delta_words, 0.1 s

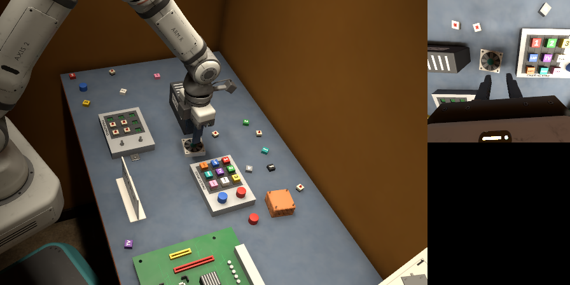R 37 793 803, -1 100 0, 49 0 -87, 30. Camera 880, 8 71 70, 99 -12 0

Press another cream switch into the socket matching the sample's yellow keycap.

R right 53 near 17 ccw 2 tipright 1
